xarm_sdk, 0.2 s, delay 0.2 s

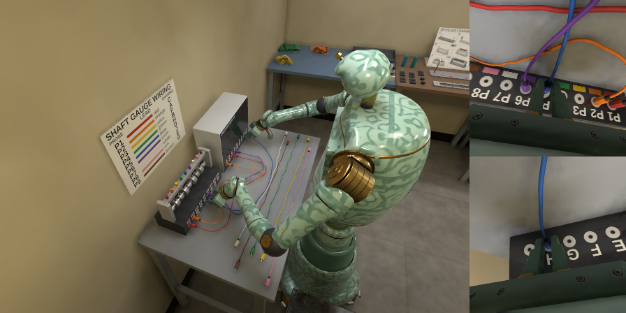R 580 -320 44, 66 1 -75, -1 100 1, 13. L 557 188 44, 64 1 -77, -1 100 1, 13. Base. Camera 121 799 1014, 32 -65 -68, -92 -40 -5
right.set_servo_cartesian([580.3, -319.8, 43.6, 179.5, 41.1, -180.0])
right.set_gripper_position(99)
left.set_servo_cartesian([557.4, 188.0, 43.5, 179.4, 39.6, -179.7])
left.set_gripper_position(98)
base.move(0.0, 0.0, 0.0)

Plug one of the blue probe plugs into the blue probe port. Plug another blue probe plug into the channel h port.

right.set_servo_cartesian([578.2, -319.5, 44.1, 179.4, 41.0, -180.0])
right.set_gripper_position(0)
left.set_servo_cartesian([568.8, 188.0, 44.1, 179.4, 39.6, -179.7])
left.set_gripper_position(0)
